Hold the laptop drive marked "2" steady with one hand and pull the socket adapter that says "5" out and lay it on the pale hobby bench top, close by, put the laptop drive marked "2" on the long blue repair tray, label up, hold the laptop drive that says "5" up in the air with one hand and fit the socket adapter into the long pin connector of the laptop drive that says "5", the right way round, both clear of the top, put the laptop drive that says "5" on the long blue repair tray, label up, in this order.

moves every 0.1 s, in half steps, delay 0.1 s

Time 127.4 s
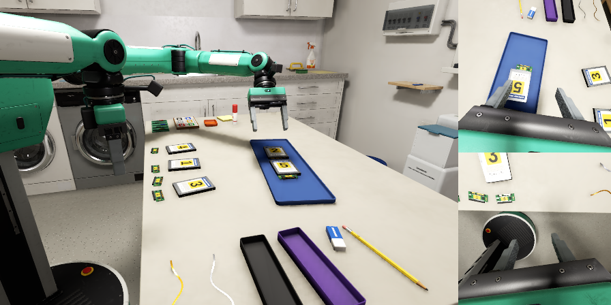C522 R444561373500600500546500411063e396497294 L530561441507579439401500489082e450519529

hold
hold
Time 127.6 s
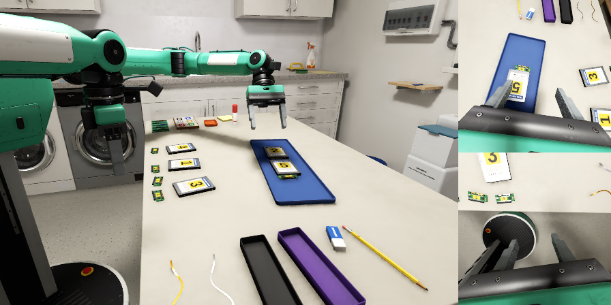C522 R445561373500600500546500411063e396497294 L530561441507579439401500489082e450519529

hold
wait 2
L495498504
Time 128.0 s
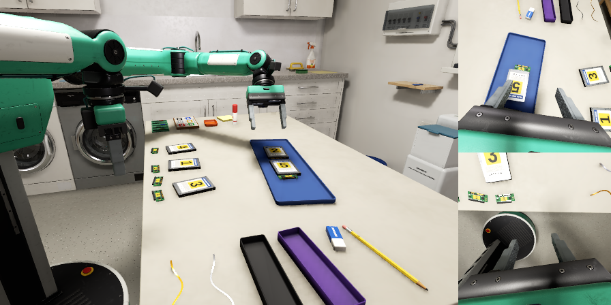C522 R444561373500600500546500411063e396497294 L530561441507579439401500489082e450519529

hold
hold
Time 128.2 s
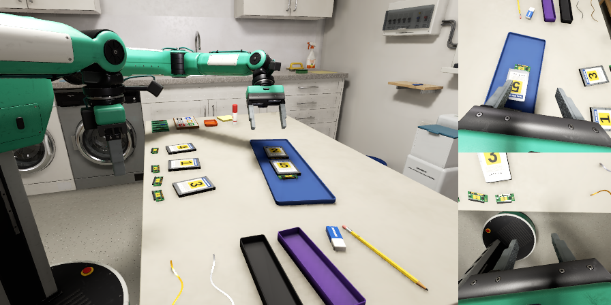C522 R444561373500600500546500411063e396497294 L530561442507579439401500489082e449520529

hold
hold
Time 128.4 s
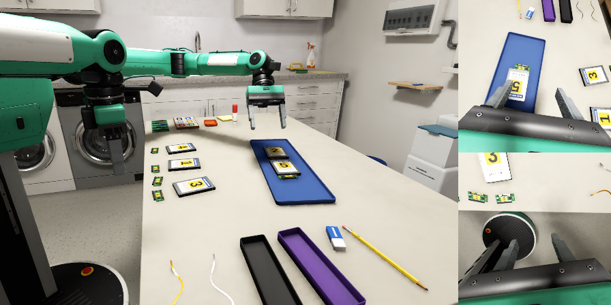C522 R444561373500600500546500411063e396497294 L530561442507579439401500489082e449520529

hold
hold
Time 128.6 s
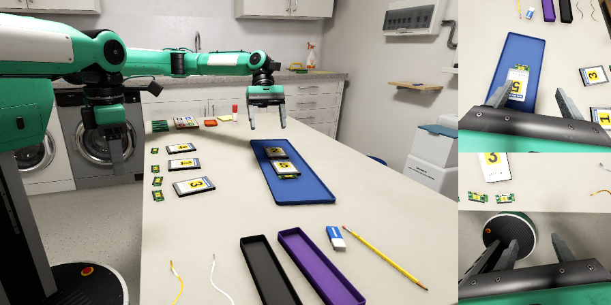C522 R444561373500600500546500411063e396497294 L530561442507579439401500489082e449520529

hold
hold
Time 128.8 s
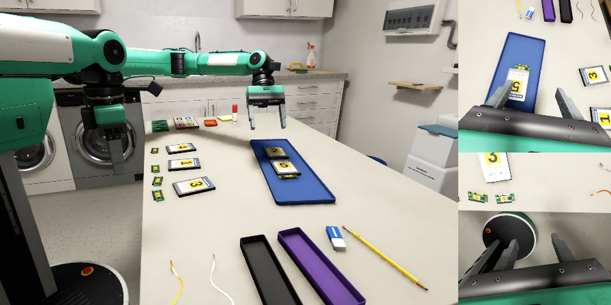C522 R444561373500600500546500411063e396497294 L530561442507579439401500489082e449520529

hold
hold
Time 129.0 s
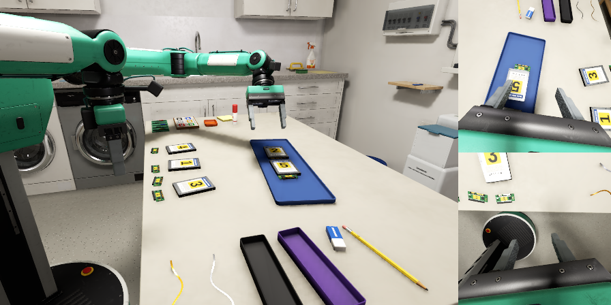C522 R444561373500600500546500411063e396497294 L530561442507579439401500489082e449520529

done
